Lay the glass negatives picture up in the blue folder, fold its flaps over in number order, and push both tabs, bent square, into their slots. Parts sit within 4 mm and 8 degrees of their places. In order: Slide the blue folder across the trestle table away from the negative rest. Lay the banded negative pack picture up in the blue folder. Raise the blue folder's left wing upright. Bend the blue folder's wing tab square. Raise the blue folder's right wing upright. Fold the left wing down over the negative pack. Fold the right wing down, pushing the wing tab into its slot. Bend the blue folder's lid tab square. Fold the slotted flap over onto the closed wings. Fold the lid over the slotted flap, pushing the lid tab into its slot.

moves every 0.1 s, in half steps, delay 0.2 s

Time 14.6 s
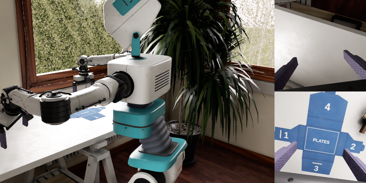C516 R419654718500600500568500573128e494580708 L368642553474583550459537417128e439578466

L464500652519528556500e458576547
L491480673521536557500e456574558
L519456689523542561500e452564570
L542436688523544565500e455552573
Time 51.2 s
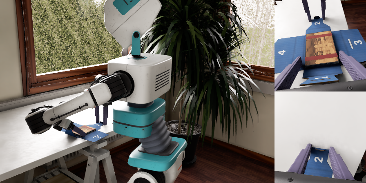C516 R452674673500600500582500442049e515601713 L423671632543566562582500443104e408610519

R497446489
R488436480e480472503
R482438471
R473442462
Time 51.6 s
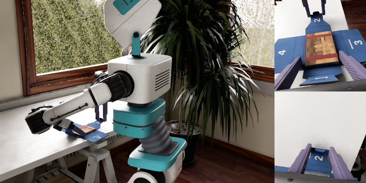C516 R451665671500600501581500441050e512597714 L423671633543566562582500443104e408610519

R468450455
R464464450
R466476454503498499500
R479490472514500492500e434484466
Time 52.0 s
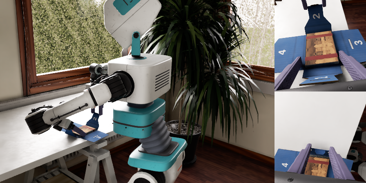C516 R444654661501600501581500441050e500594710 L423671632543566562582500442104e408610519

R493500492523500483500e433460465
R500506500528500479500e435454461
R500508500528500479500e435464452
R496514495523498483500e444472453
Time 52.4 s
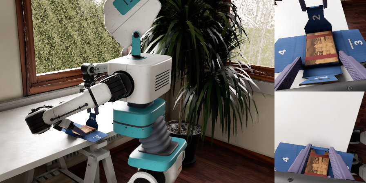C516 R442652657511598516581500441049e485587702 L423671632543566562582500443104e408610519

R493520492518498487500e454476456
R491528488e467482465
R490528485e479484477
R491520491
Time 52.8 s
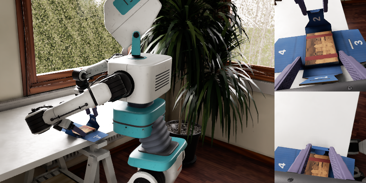C516 R441655656521593529581500441049e476582694 L423671632543566562582500442104e408610519

hold
R500504500500500500500
hold
hold
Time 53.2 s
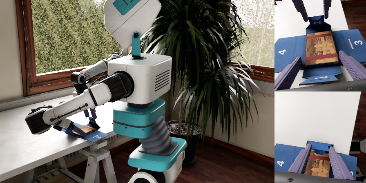C516 R439658654521593529581500442049e473580691 L423671632543566562582500443104e408610519

R500502500500500500517
hold
hold
R499502502
R500502504497500501500 L500516496
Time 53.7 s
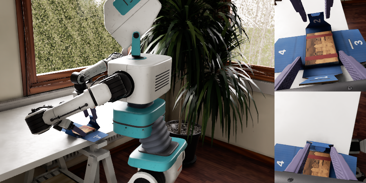C516 R440658654521593529581500442066e473580691 L423671632543566562582500443104e408610519

R504504509489500508500 L500500496
R508508514477500517500 L498486492
R517510523462502527500 L487478479493500505500
R521510528452502533500 L470478458485502510500
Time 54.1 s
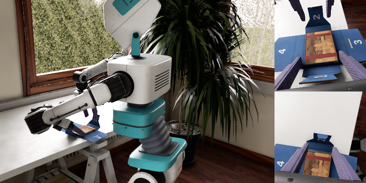C516 R441659656515597521581500442066e480581698 L422670631543567561582500442104e408609518

R523512529448500535500 L454478438481504514500
R523512529447500537500 L446478424478502515500
R525512530447502537500 L453480433481502514500
R523510529451502535500 L466486454485502510500
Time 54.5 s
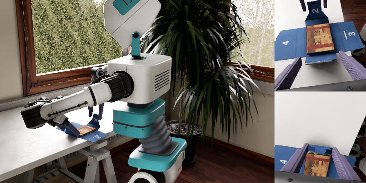C516 R446661662488598483581500441066e515587716 L413665619536578551581500442104e406600512

R518508526462500527500 L483494477
R509506521475500520500
hold
R501502503496502503500
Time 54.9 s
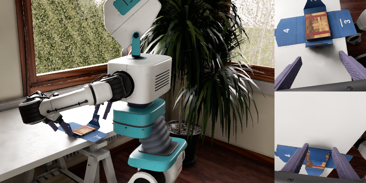C516 R450663667469585458581500441066e538589718 L409663612533583545581500441104e406597510

hold
hold
R497502496500498500460 L504502505500500500460
R493502492497498501460 L506504510501500498460
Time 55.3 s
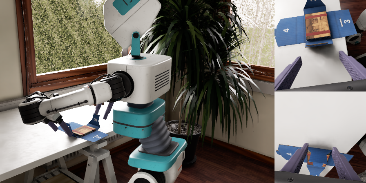C516 R450663668466583455580500440066e543589717 L409663612533583545581500441104e406597510

R494502490496500503460 L508504511504500497460e499500506
R494502490496500503500 L508504511504500497500
R491502491496500503460 L508504511504500497500
R491504491496500503474 L509504512505500496460
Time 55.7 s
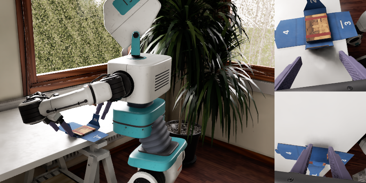C516 R449663666466581453580500441032e542589717 L410664614534582547581500441098e406597511

R493504492496500503500 L508504511504500497460
R492500489495500504500 L508502514504500497460
R481494473491500509500 L519496527510500494460
R470488458487500511500 L529490539516500488463
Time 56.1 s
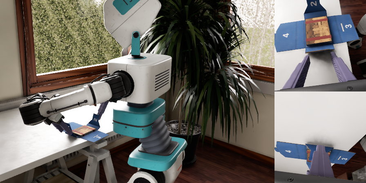C516 R447664664464579450581500441000e541590717 L412665617536579549580500441037e406599513

R469494457484502512500 L531498543518500487500
R474504465484502512500 L530508542518500487500
R483506477489500508500 L524506534
R489504487494500503500 L517502523500500500500
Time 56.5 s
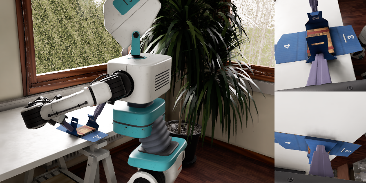C516 R440663655457569442580500440000e538594717 L419664626543569558580500440000e407605515

R495502493 L514502517495500504500
R495500493e490496501 L513506514495500504500
R492500489503500499500 L509508509
R490500485 L506506506497500501500
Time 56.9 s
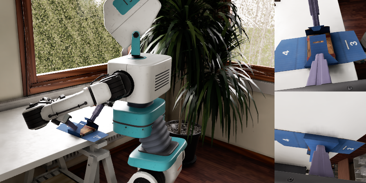C516 R439663653456567441580500440000e536595717 L422665631542570558580501441000e406605519

R490502485504500497500 L503504504
R491504488 L502504501
R495502493
hold
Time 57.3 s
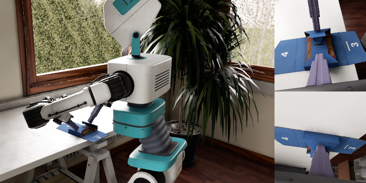C516 R436664650457569442580500440000e532595717 L423666632542571557580500440000e406605520

hold
hold
hold
R502502501 L496500495
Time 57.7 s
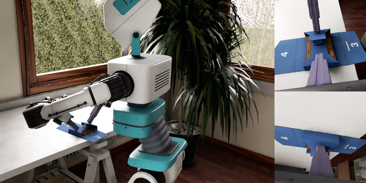C516 R436664650457569442580500440000e532595717 L423666632542571557580500440000e406605520

R501504503 L491500491
hold
hold
R500502500
hold
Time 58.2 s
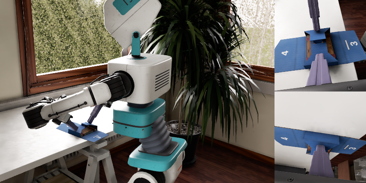C516 R436664650457569442580500440000e532595717 L422665630542571557580500441000e406605519

L498502499
hold
L498504499
L497504498
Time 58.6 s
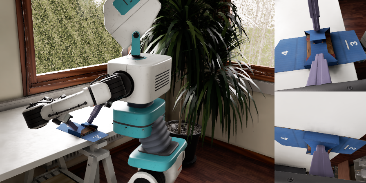C516 R436664650457569442580500440000e532595717 L422665630542571557580500441000e406605519

hold
L497504498
L498504499
hold
